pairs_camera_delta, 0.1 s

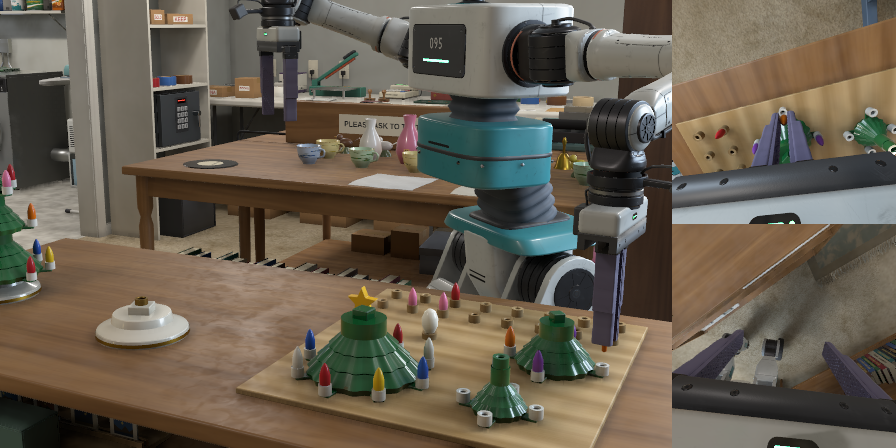R -114 -224 1721, 0 97 22, -38 -21 90, 128. L 336 135 1075, 0 97 22, -55 19 -81, 12. Base. Camera 1203, 0 -97 -23

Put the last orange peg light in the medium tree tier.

R: position x=+0 y=+0 z=+0 | L: position x=+0 y=+4 z=+2 grip=-4 | base forward=+0 left=+0 turn_left=+0.0
